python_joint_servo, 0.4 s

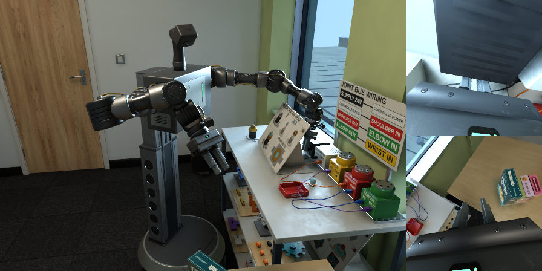R joints 127 77 -108 118 -76 -18 -40, 534 -522 1134, 67 -15 -73, -23 -97 0, 29. L joints 90 25 -126 47 -67 30 -29, 624 380 852, -11 -8 -99, 58 -81 0, 12. Torso joints 748. Base. Camera 915 -1304 1601, -46 81 -38, 87 48 -2
right.servo_j([2.219, 1.345, -1.883, 2.053, -1.319, -0.322, -0.702])
right.gripper.move(0.029)
left.servo_j([1.574, 0.444, -2.193, 0.826, -1.163, 0.530, -0.499])
left.gripper.move(0.012)
torso.move(0.748)
base.move(0.000, 0.000, 0.000)

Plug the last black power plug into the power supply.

left.servo_j([1.575, 0.444, -2.191, 0.828, -1.164, 0.529, -0.498])
left.gripper.move(0.029)
